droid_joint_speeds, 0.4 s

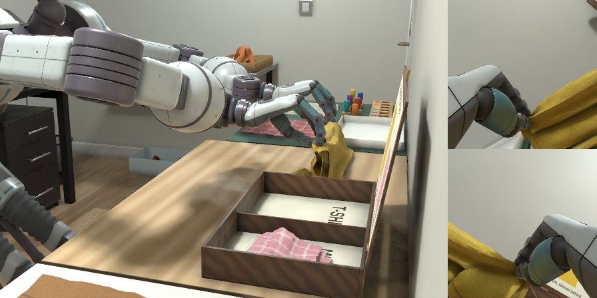R joints 130 27 -111 114 -1 -86 109, 837 41 115, 75 0 -67, 67 0 75, 0, tips 21 48 153, 30 64 155, 6 62 153. L joints 94 69 -71 120 -13 -50 92, 831 314 107, 75 1 -66, -66 -1 -75, 0, tips 21 -47 154, 30 -65 155, 6 -61 153. Torso joints 278. Base. Camera 998 -1203 438, -29 92 -27, 95 30 0

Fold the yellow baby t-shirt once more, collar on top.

[-0.07, -0.01, -0.03, 0.04, -0.07, -0.07, 0.03, 1.00, 0.000, 0.000, 0.000, 0.000, 0.000, 0.000, 0.000, 0.000, 0.000, -0.05, 0.03, -0.07, 0.03, -0.13, -0.02, 0.12, 1.00, 0.000, 0.000, 0.000, 0.000, 0.000, 0.000, 0.000, 0.000, 0.000, 0.005, 0.000, 0.000, 0.000]
